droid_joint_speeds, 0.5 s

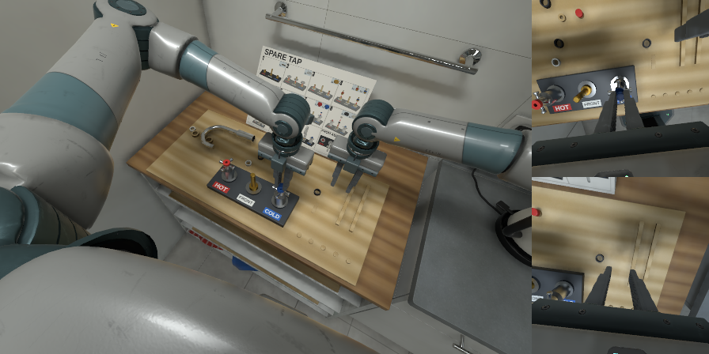R joints 77 18 -98 97 -104 80 -94, 564 -22 115, 0 0 -100, -10 -100 0, 37. L joints 87 34 -111 121 76 -73 84, 478 140 139, 0 0 -100, -10 -100 0, 15. Torso joints 826. Base. Head 24 56. Camera 122 30 738, 50 23 -83, 41 -91 0

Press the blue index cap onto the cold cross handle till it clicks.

[0.00, 0.00, 0.00, 0.00, 0.00, 0.00, 0.00, 0.71, -0.02, 0.00, -0.01, -0.01, -0.02, 0.01, 0.00, 0.95, 0.000, 0.000, 0.000, 0.000, 0.00, 0.00]
